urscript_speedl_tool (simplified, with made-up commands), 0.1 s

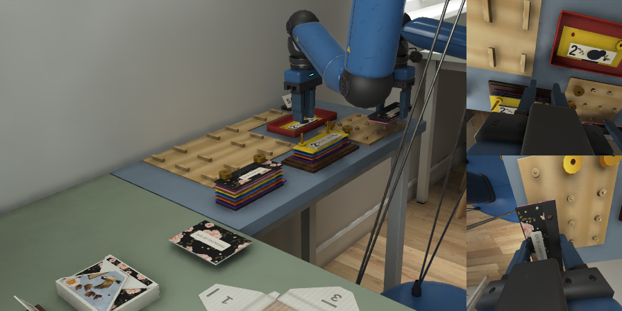R 396 452 1353, 0 100 0, -72 0 69, 57. L 155 429 1297, 0 100 -1, 70 1 71, 32. Base. Camera 504, -2 38 93, 100 6 0

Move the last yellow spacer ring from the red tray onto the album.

right: speedl(in_tool([0.000, 0.000, 0.000, 0.00, 0.00, 0.00]), a=5)
right: rq_move(111)
left: speedl(in_tool([0.123, 0.160, 0.032, 0.00, 0.00, 0.00]), a=5)
left: rq_move(168)
set_base([0.000, 0.000, 0.00])
